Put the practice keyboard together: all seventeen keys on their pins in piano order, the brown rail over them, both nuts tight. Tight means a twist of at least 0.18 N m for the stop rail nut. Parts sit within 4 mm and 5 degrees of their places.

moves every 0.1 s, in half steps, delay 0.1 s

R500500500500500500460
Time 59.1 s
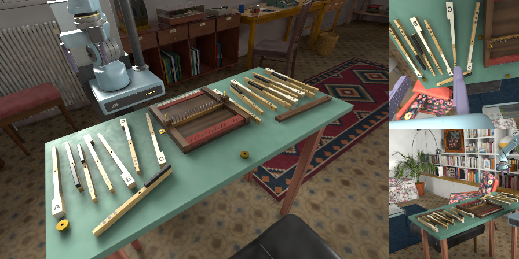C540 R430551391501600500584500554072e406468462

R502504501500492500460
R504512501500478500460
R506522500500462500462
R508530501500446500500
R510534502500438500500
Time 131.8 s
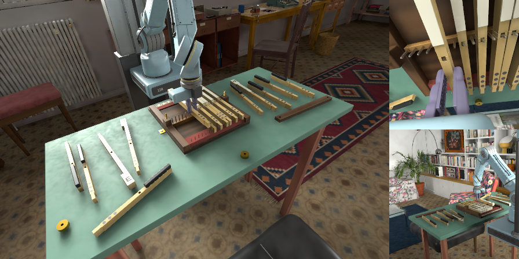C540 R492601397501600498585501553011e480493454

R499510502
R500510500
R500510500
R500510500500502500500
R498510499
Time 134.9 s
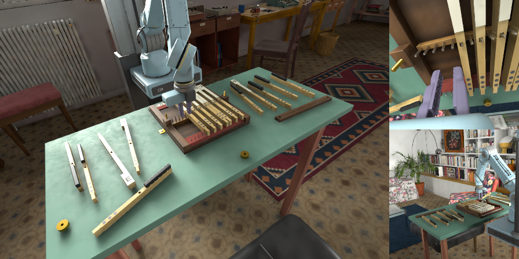C540 R482601391500600500587500550018e474494448

R415502448500506500500
R417506448500506500500
R417514446500506500500
R419520449498506499500
R425524454500506500500
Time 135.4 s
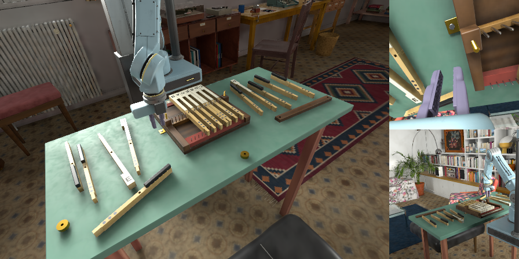C540 R460603377500600500589500545018e462500437

R434522459500506500500
R452520470
R466512481498502499500
R483506489
R493504495500502500500
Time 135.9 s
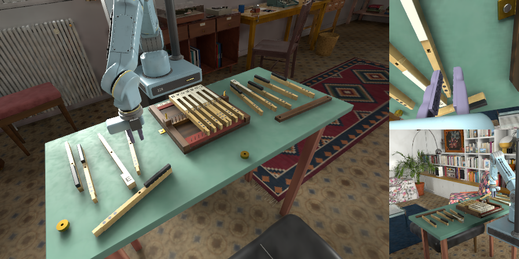C540 R446607368500600500591500542018e455506431

hold
hold
hold
R491502495
R482508491500502500500
R478518490
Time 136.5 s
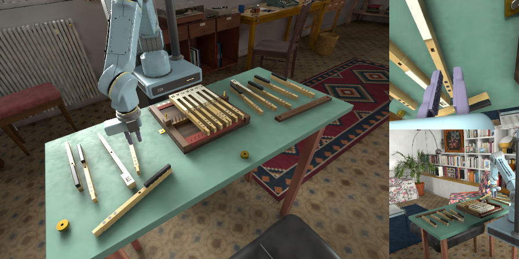C540 R444608367500600500591500541018e454507430

R484524492500502500500
R491526497
R498522499
R500514500
R500510500
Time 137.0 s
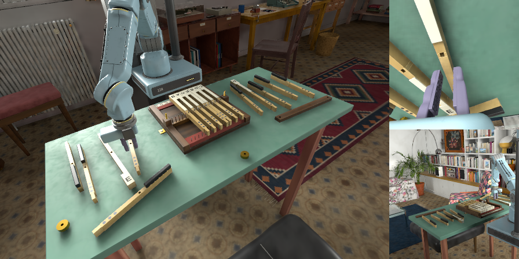C540 R441614366500600500592500540018e453511427

hold
hold
R500500500499500502482
hold
R500500500500500500500
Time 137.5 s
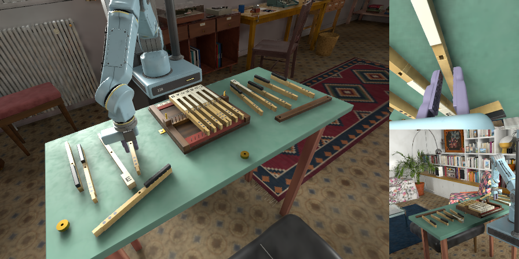C540 R441615366499600500592501540014e453511427

hold
hold
hold
R500496500
R500476500
